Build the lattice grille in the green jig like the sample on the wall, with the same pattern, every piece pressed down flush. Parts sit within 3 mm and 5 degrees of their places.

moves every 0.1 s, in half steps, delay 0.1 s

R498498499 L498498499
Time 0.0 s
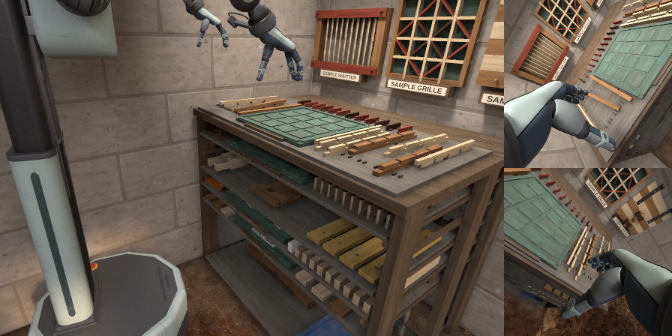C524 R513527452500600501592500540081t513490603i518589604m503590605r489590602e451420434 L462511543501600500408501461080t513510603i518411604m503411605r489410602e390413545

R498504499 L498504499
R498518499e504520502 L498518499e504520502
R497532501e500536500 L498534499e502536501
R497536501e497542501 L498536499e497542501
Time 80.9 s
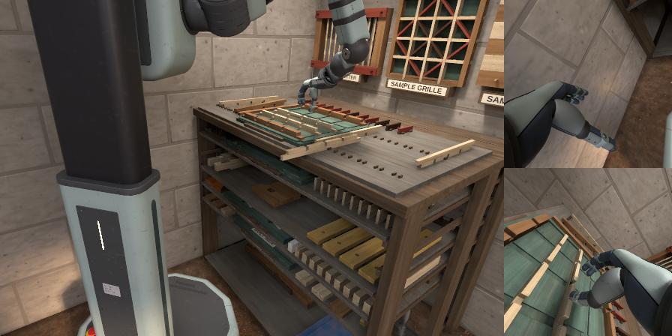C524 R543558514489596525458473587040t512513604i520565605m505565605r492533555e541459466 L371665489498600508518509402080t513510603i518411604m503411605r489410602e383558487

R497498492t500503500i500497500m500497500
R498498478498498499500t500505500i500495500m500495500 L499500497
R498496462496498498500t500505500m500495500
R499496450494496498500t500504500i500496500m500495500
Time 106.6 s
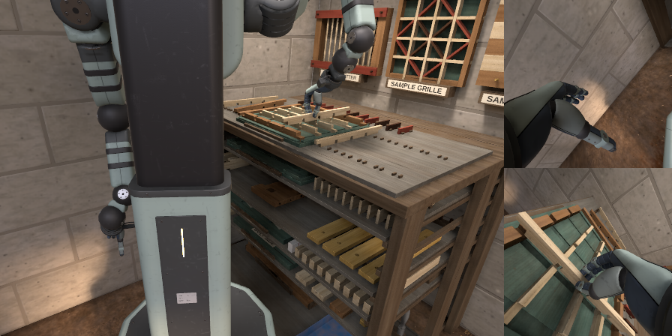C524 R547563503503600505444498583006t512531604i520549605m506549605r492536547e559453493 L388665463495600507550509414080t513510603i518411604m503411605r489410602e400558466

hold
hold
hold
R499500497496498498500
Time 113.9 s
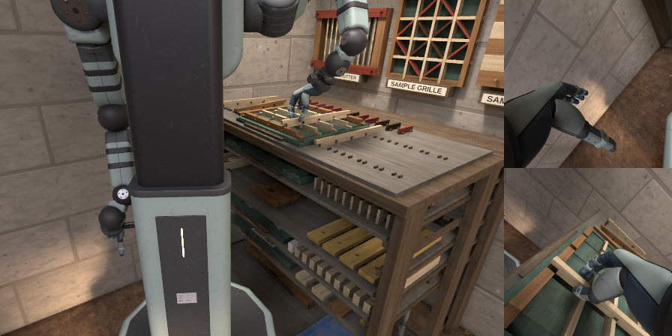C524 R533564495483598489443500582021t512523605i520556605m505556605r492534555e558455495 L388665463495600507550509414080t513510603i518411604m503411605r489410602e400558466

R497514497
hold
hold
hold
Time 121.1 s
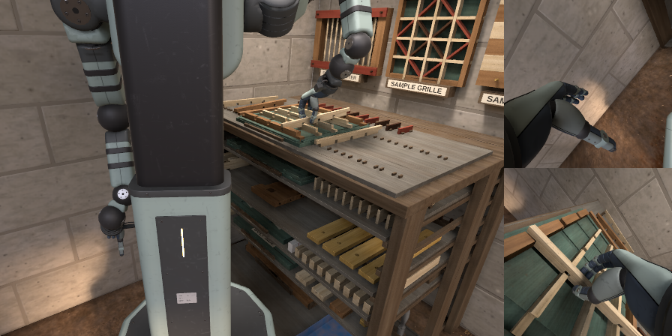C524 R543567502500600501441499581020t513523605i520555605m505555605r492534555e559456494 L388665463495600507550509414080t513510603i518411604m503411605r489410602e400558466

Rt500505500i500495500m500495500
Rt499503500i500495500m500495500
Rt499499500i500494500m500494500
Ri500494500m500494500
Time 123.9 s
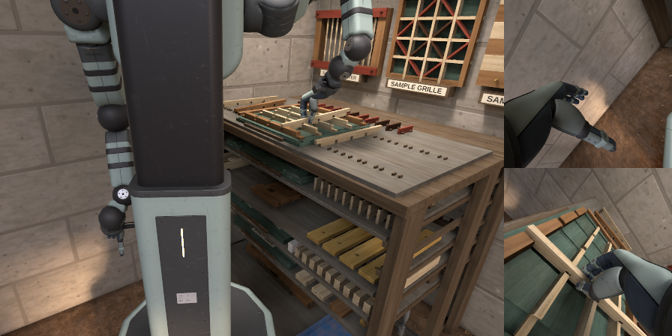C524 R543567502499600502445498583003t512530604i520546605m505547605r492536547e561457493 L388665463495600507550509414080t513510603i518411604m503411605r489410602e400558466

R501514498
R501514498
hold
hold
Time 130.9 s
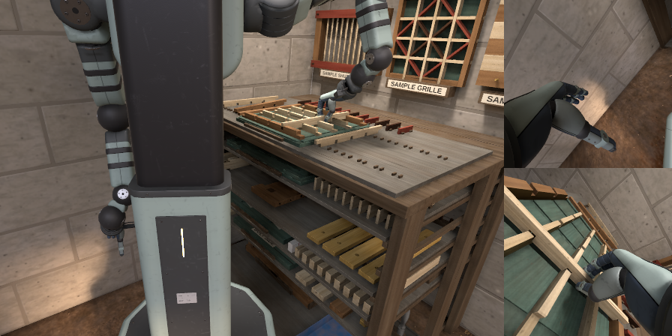C524 R559569513494599511445487582003t512530603i519546605m506546605r492536547e567462489 L388665463495600507550509414080t513510603i518411604m503411605r489410602e400558466

R498514499486500492500
R498514499490500494500
R499514497493500497500
hold
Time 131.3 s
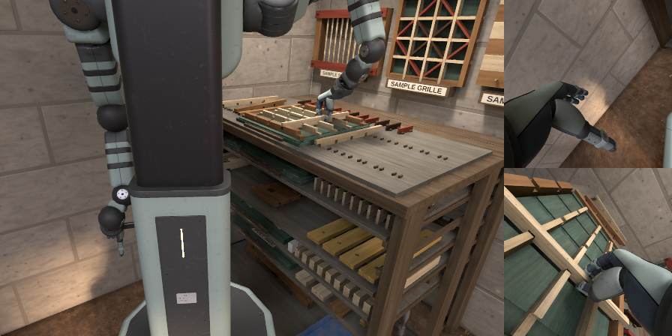C524 R559569513500600502444498583003t512530603i519545605m506546605r492536547e562459493 L388665463495600507550509414080t513510603i518411604m503411605r489410602e400558466

hold
R501506498
R500498500t504528487i498486493m498486492
R500496500t501510497i499495498m499495498
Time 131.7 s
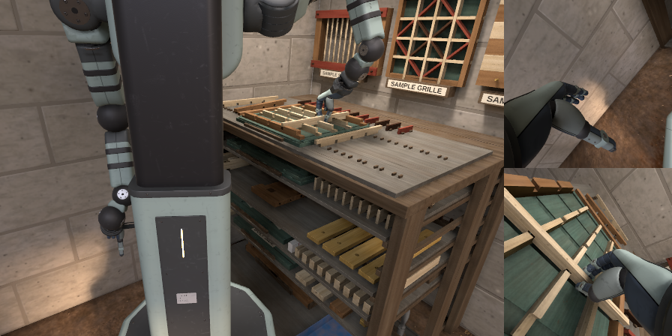C524 R559569513500600501444499583003t512529603i519545605m506546605r492536547e561458494 L388665463495600507550509414080t513510603i518411604m503411605r489410602e400558466

Rt500500499i501500500m499500500
R499498497t500500499i502501500m499501500
hold
Rt499500500i500501500m500501500
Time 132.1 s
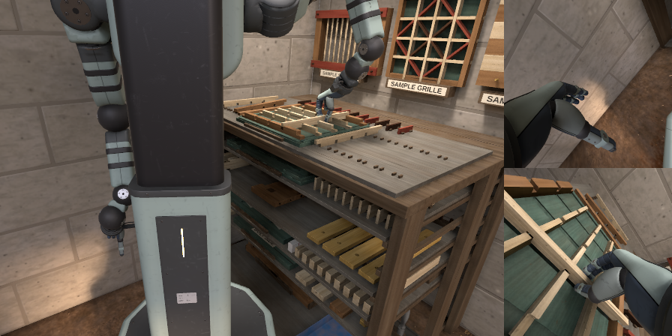C524 R559569513500600500444500583008t512527604i519547605m505547605r492536547e561458494 L388665463495600507550509414080t513510603i518411604m503411605r489410602e400558466

Rt500498500i500503500m500503499
Rt500496500i500507500m501507499r500499502
Rt500496501i501506500m500506500r500499504
Rt500499501r500499505
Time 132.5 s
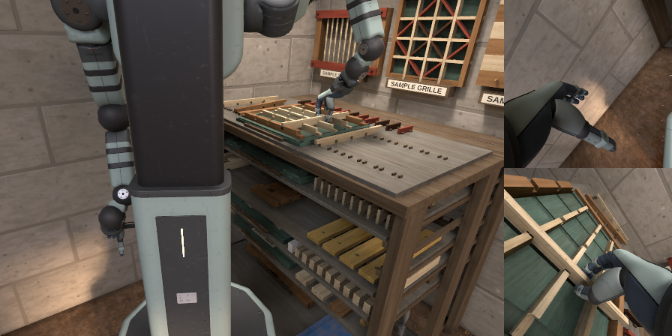C524 R559569513500600500444500583015t512524603i519552605m506552604r492535548e561458494 L388665463495600507550509414080t513510603i518411604m503411605r489410602e400558466

Rr500499505
R499490497r500499504
R500482496t501502500i500499500m500499500r500500503
R497486497t501505500i500496500m500496500
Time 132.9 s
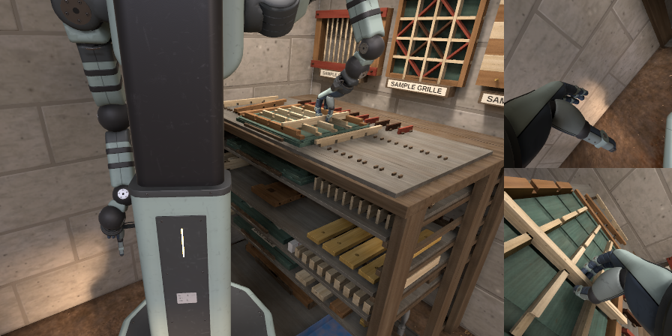C524 R559567513500600500444500583018t512524604i520554605m505554605r492534554e561457494 L388665463495600507550509414080t513510603i518411604m503411605r489410602e400558466

hold
Rt500505500i500496500m500495500
Rt500504500i500496500m500495500
Rt500499500i500496500m500495500
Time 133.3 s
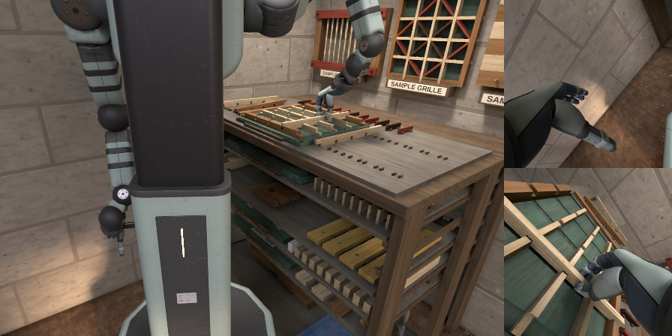C524 R559566513500600500444500583009t513528605i520550605m505550605r492534555e560456494 L388665463495600507550509414080t513510603i518411604m503411605r489410602e400558466

Rt500499500m500501500
Rt501516494i499494497m499493496r500500499
Rt504531485i497488494m499487492r500500497
Rt506539476i496483491m499482489
Rt506537477i497482491
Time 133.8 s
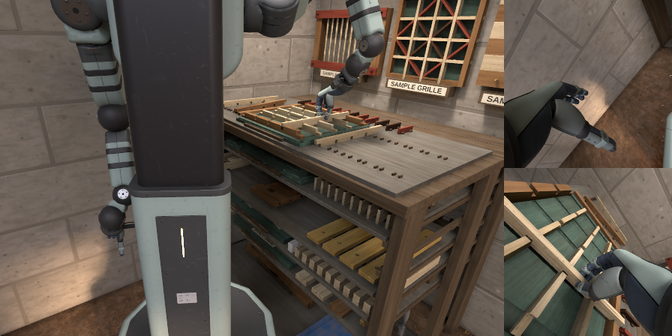C524 R559567513500600500444500583005t513530604i519547605m505548605r492534554e560456494 L388665463495600507550509414080t513510603i518411604m503411605r489410602e400558466

Rt505536478m498482489r500500498
R499498497502502501500r500500498
R502498496511500505500r500500498
R503500493518500509500
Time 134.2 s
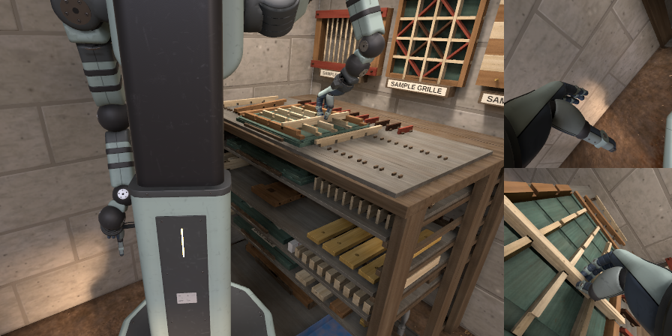C524 R559567513500600501445499583004t512531604i518547605m505548605r492534551e560456494 L388665463495600507550509414080t513510603i518411604m503411605r489410602e400558466

R503502493517500511500r500500498
R504502491513500510500
R503504493
R502504496t506533480i498480490m498480488r500501498
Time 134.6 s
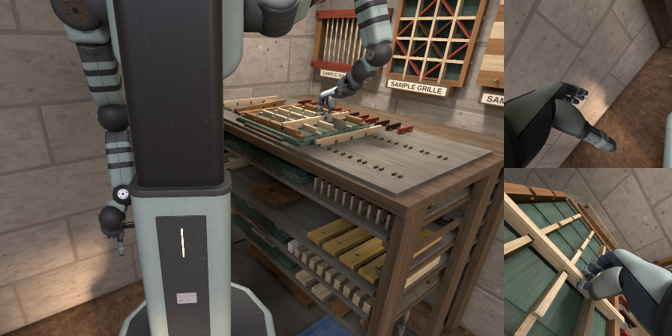C524 R559567512492599513445485582003t512533603i518549605m505549605r492534549e567461488 L388665463495600507550509414080t513510603i518411604m503411605r489410602e400558466

hold
hold
R500504496
Rm497479487r499501499
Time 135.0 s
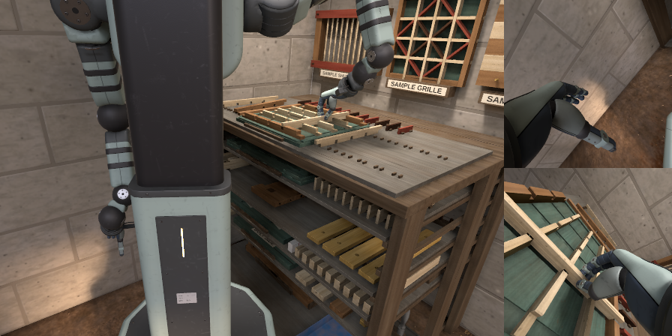C524 R560567512492599514445484582003t513533603i521548605m506549605r492535547e567461487 L388665463495600507550509414080t513510603i518411604m503411605r489410602e400558466

R500504494500500500500
R500502494505500504500
R501500492508500506500
R502500490508500506500
R502500490507500505500
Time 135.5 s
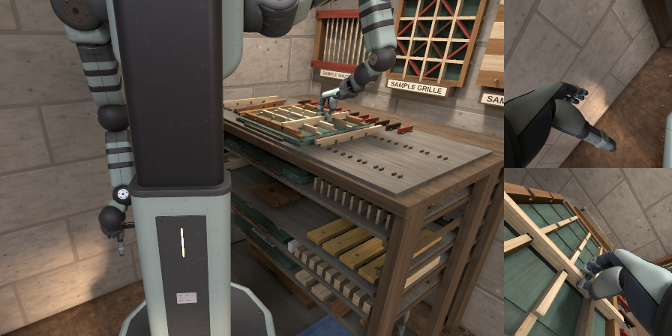C524 R560567512489598518446479581003t513533603i521549605m506549606r491536547e569463485 L388665463495600507550508414080t513510603i518411604m503411605r489410602e400558466

R501500492505500504500
R501502492
hold
Rt505531481i495479489
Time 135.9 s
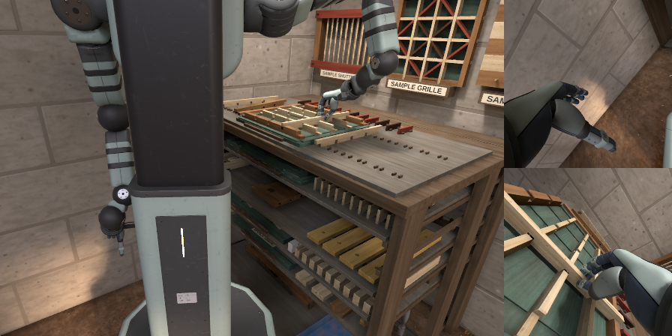C524 R560567512487597521446475580003t513534603i520549605m506550606r491536547e571465483 L388665463495600507550509414080t513510603i518411604m503411605r489410602e400558466

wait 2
R500506494496500498500
R500508496494500498500
R499510497493500495500t505531482i496478489m498477486
R498512499492500494500
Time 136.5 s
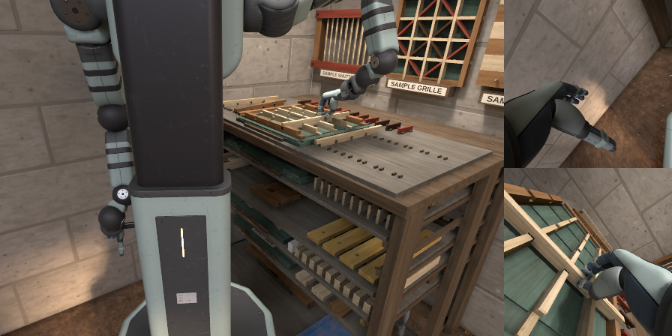C524 R560567512488597519446477581003t513534603i520549605m506550606r491536547e571465484 L388665463495600507550509414080t513510603i518411604m503411605r489410602e400558466

R498512499492500494500
R497512501492502494500
R497512501490502494500
R495512502491500496500
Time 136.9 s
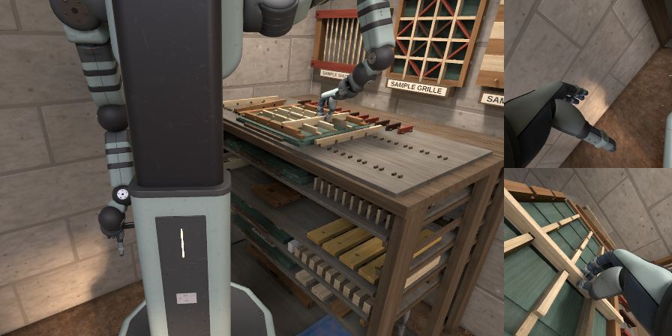C524 R559567512492599514445484582003t513533603i520548605m505549606r491536547e568462486 L388665463495600507550509414080t513510603i518411604m503411605r489410602e400558466

R497512501493500497500
R498510499
hold
hold
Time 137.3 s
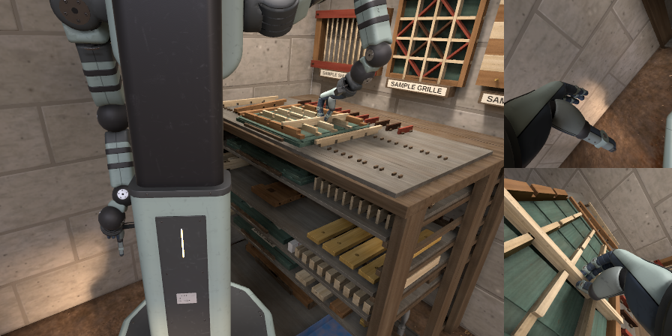C524 R559568512494599511445488582003t513532604i520548605m505548605r491536547e566461488 L388665463495600507550509414080t513510603i518411604m503411605r489410602e400558466

R498502499t505528486i497484493m499483490
R500496500t503519492i498489495m500488493
Rt500507498i498496499m499496498
Rt499501500i497500500m498500500
Rt499500500i499501500m499501500
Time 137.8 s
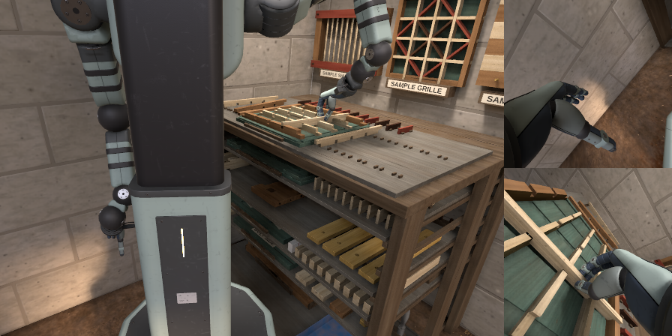C524 R560567513494599510445488583005t514530604i521548605m506548605r491536547e566460489 L388665463495600507550509414080t513510603i518411604m503411605r489410602e400558466

Rt499500499
Ri500501499m500501499
Rt500498499i500503499m499503499
Rt500494500i500507500m499507500r500499502
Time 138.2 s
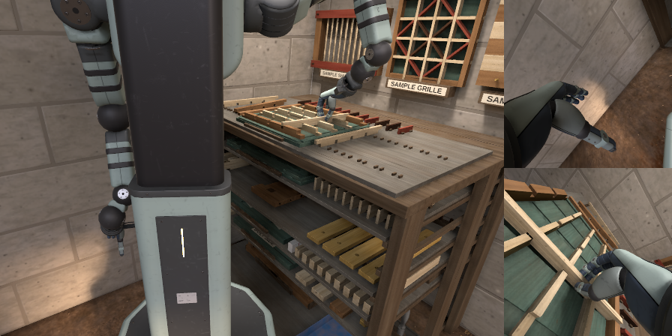C524 R560567513494599510445488582009t513529604i520550605m505550605r491536547e566460489 L388665463495600507550509414080t513510603i518411604m503411605r489410602e400558466

Rt500493500m500506500r500499504
Rt500496500m501503500r500500505
R499496497t500498500i500501500r501499505
R499488497r501499504
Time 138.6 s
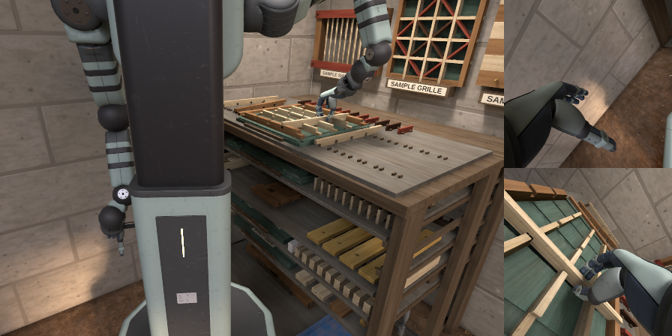C524 R559567513494599510445488583021t513523604i520556605m505556605r491535550e566460489 L388665463495600507550509414080t513510603i518411604m503411605r489410602e400558466

R495482496t500500501r500499503
R479482487497500501500r500499502
R463486474492498503500
R446494463487496505500r500500501
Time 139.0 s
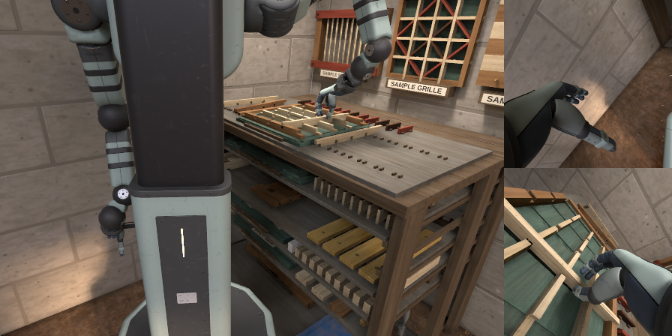C524 R558564512493599509445489583021t513522604i520556605m505556605r491534555e564458489 L388665463495600507550509414080t513510603i518411604m503411605r489410602e400558466

R433498453484496508500
R430498450484496508500
R432500450484498508500
R441500459486498507500
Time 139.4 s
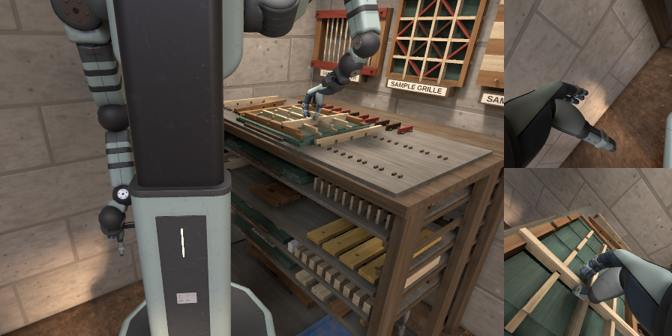C524 R544564502488599498443495582021t513522605i520556605m505556605r492534556e560455493 L388665463495600507550509414080t513510603i518411604m503411605r489410602e400558466

R453500468490496504500
R469500476492498503500
R480502485
R490510494497500501500
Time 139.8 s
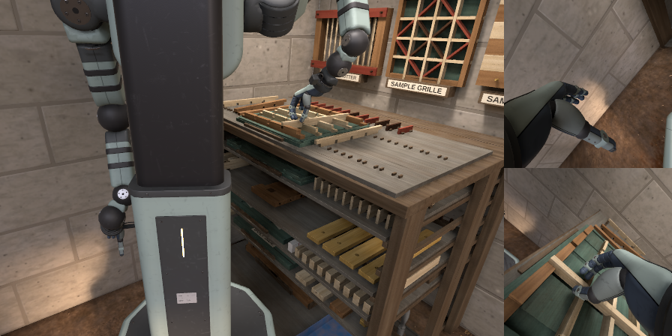C524 R534564495484598489442500581021t513523605i520556605m505556605r492534556e558455496 L388665463495600507550509414080t513510603i518411604m503411605r489410602e400558466

R497516497
R499512497
hold
hold
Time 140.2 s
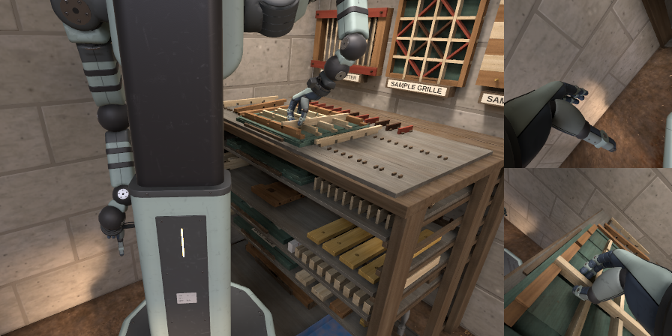C524 R533567494484598488442500581021t513523605i520556605m505556605r492534556e559458496 L388665463495600507550509414080t513510603i518411604m503411605r489410602e400558466

hold
R499490497
R500484500503500499500
R508484506504498495500
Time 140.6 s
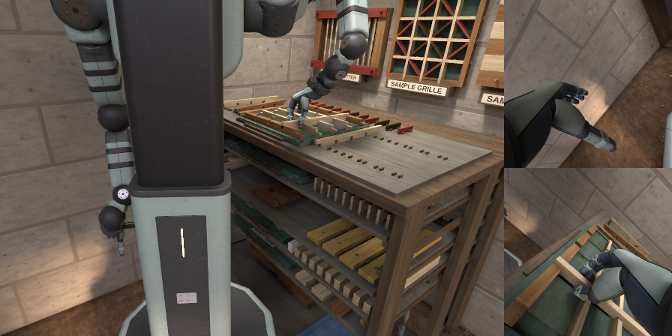C524 R533566494484598488442500581021t513523605i520556605m505556605r492534556e559457496 L388665463495600507550509414080t513510603i518411604m503411605r489410602e400558466

R519488512506498492500
R527494520510500487500
R531496524513500484500
R530498523512500486500
